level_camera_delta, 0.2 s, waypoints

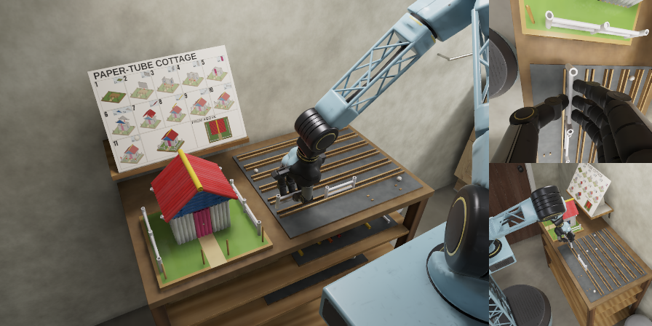R 127 753 813, -11 96 25, -40 -27 88, 3, tips 0 -15 176, 30 11 178, 0 12 178, -30 12 178. Base. Camera 870, -2 62 79, 100 3 0

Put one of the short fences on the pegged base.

R466487458500500500497t500512495i500494498m500494498r500494498 B500500500
